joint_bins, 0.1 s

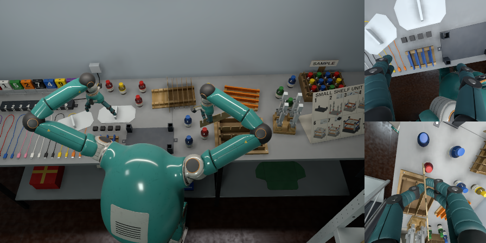R joints 140 88 -76 124 119 -98 33, 396 -217 213, 6 1 -100, 80 59 6, 0, tips 0 -8 145, 12 7 146, -12 7 146. L joints 75 132 -11 126 -41 98 -49, 294 326 248, 0 0 -100, 0 -100 0, 126, tips 0 75 145, 12 -74 147, -12 -74 147. Torso joints 347. Base. Camera -523 -407 1551, 54 19 -82, 26 -96 -5

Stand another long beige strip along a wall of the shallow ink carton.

124 142 127 138 125 130 136 0 128 128 128 128 128 128 128 128 128 128 128 128 128 128 128 128 255 128 128 128 128 128 128 128 128 128 128 128 128 128
